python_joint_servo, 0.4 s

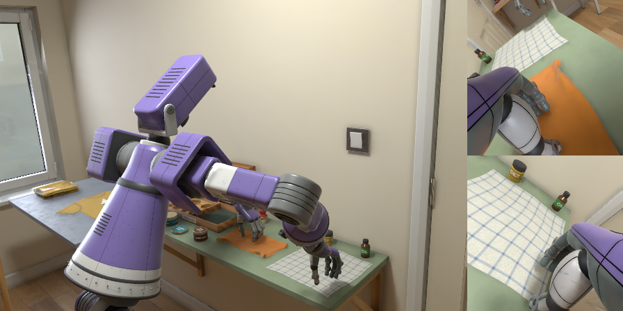R joints 64 94 -81 124 21 -34 75, 370 -382 52, 0 0 -100, 100 -7 0, 44, tips 15 17 125, 21 76 125, 4 76 125, -12 77 122. L joints 92 34 -94 87 99 -44 -48, 474 26 28, 0 0 -100, -1 100 0, 44, tips 15 -17 124, 21 -76 125, 4 -76 125, -13 -76 122. Torso joints 441. Base. Camera -574 -982 730, 68 69 -24, 70 -71 -6
right.servo_j([1.112, 1.649, -1.405, 2.162, 0.370, -0.585, 1.316])
right.gripper.move(0.044)
right.move_thumb(0.015, 0.017, 0.125)
right.move_index(0.021, 0.076, 0.125)
right.move_middle(0.004, 0.076, 0.125)
right.move_ring(-0.012, 0.077, 0.122)
left.servo_j([1.605, 0.591, -1.636, 1.517, 1.729, -0.772, -0.837])
left.gripper.move(0.044)
left.move_thumb(0.015, -0.017, 0.124)
left.move_index(0.021, -0.076, 0.125)
left.move_middle(0.004, -0.076, 0.125)
left.move_ring(-0.013, -0.076, 0.122)
torso.move(0.441)
base.move(0.000, 0.000, 0.000)

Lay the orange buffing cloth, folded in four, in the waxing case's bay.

right.servo_j([1.113, 1.649, -1.405, 2.162, 0.372, -0.585, 1.314])
right.move_index(0.021, 0.076, 0.126)
right.move_middle(0.004, 0.076, 0.126)
left.servo_j([1.575, 0.577, -1.634, 1.488, 1.722, -0.759, -0.872])
left.gripper.move(0.043)
left.move_thumb(0.015, -0.019, 0.124)
left.move_index(0.021, -0.076, 0.126)
left.move_middle(0.004, -0.076, 0.126)
left.move_ring(-0.013, -0.075, 0.122)
